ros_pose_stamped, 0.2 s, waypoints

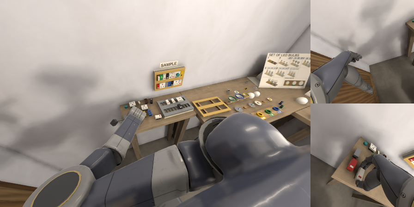R 489 -152 27, 0 0 -100, 97 -26 0, 39, tips 15 19 124, 23 73 125, 6 73 125, -10 40 60, -21 40 54. L 390 323 314, 0 0 -100, -100 0 0, 96, tips 15 12 123, 21 -106 124, 4 -106 125, -13 -107 122, -28 -104 102. Base. Head -35 45. Camera 100 -44 586, 58 -41 -70, -57 -82 0
right_pose: {position: {x: 0.4892, y: -0.1518, z: 0.0271}, orientation: {x: 0.794, y: 0.608, z: -0.001, w: 0.000}}
right_gripper: {position: 0.0390}
right_thumb: {thumb_x: 0.0152, thumb_y: 0.0188, thumb_z: 0.1241}
right_index: {index_x: 0.0234, index_y: 0.0729, index_z: 0.1252}
right_middle: {middle_x: 0.0064, middle_y: 0.0726, middle_z: 0.1250}
right_ring: {ring_x: -0.0097, ring_y: 0.0403, ring_z: 0.0596}
right_little: {little_x: -0.0211, little_y: 0.0396, little_z: 0.0540}
left_pose: {position: {x: 0.3896, y: 0.3226, z: 0.3141}, orientation: {x: 0.707, y: -0.707, z: 0.000, w: 0.002}}
left_gripper: {position: 0.0960}
left_thumb: {thumb_x: 0.0151, thumb_y: 0.0120, thumb_z: 0.1231}
left_index: {index_x: 0.0211, index_y: -0.1057, index_z: 0.1242}
left_middle: {middle_x: 0.0040, middle_y: -0.1062, middle_z: 0.1253}
left_ring: {ring_x: -0.0125, ring_y: -0.1069, ring_z: 0.1215}
left_little: {little_x: -0.0281, little_y: -0.1044, little_z: 0.1022}
base: {forward: 0.0000, left: 0.0000, turn_left: 0.000}
head: {pan: -0.604, tilt: 0.778}

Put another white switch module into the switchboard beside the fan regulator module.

right_pose: {position: {x: 0.4890, y: -0.1525, z: 0.0467}, orientation: {x: 0.794, y: 0.608, z: -0.001, w: 0.001}}
right_gripper: {position: 0.0244}
right_thumb: {thumb_x: 0.0162, thumb_y: 0.0361, thumb_z: 0.1204}
right_index: {index_x: 0.0226, index_y: 0.0647, index_z: 0.1238}
right_middle: {middle_x: 0.0061, middle_y: 0.0633, middle_z: 0.1222}
right_ring: {ring_x: -0.0097, ring_y: 0.0413, ring_z: 0.0566}
right_little: {little_x: -0.0211, little_y: 0.0406, little_z: 0.0520}
left_pose: {position: {x: 0.3894, y: 0.3225, z: 0.3142}, orientation: {x: 0.707, y: -0.707, z: -0.001, w: 0.001}}
